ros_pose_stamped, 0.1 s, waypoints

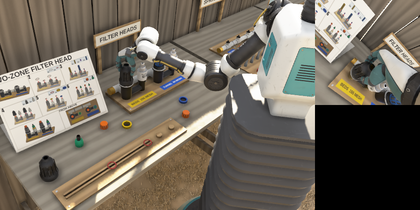R 564 -316 169, 0 0 -100, 86 -50 0, 47, tips 13 16 124, 24 77 125, 6 77 125, -10 40 61, -21 39 54. Base. Camera 347 858 987, 4 -76 -65, -99 -11 6
pose: {position: {x: 0.5639, y: -0.3159, z: 0.1692}, orientation: {x: -0.867, y: -0.499, z: 0.000, w: 0.002}}
gripper: {position: 0.0465}
thumb: {thumb_x: 0.0131, thumb_y: 0.0155, thumb_z: 0.1243}
index: {index_x: 0.0238, index_y: 0.0770, index_z: 0.1253}
middle: {middle_x: 0.0060, middle_y: 0.0771, middle_z: 0.1252}
ring: {ring_x: -0.0097, ring_y: 0.0400, ring_z: 0.0605}
little: {little_x: -0.0210, little_y: 0.0394, little_z: 0.0544}
base: {forward: 0.0000, left: 0.0000, turn_left: 0.000}

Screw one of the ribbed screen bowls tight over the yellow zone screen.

pose: {position: {x: 0.5650, y: -0.3155, z: 0.1685}, orientation: {x: -0.959, y: -0.282, z: 0.003, w: -0.001}}
gripper: {position: 0.0306}
thumb: {thumb_x: 0.0181, thumb_y: 0.0465, thumb_z: 0.1163}
index: {index_x: 0.0218, index_y: 0.0605, index_z: 0.1223}
middle: {middle_x: 0.0058, middle_y: 0.0611, middle_z: 0.1210}
ring: {ring_x: -0.0097, ring_y: 0.0410, ring_z: 0.0575}
little: {little_x: -0.0210, little_y: 0.0404, little_z: 0.0524}
base: {forward: -0.0007, left: -0.0004, turn_left: -0.001}
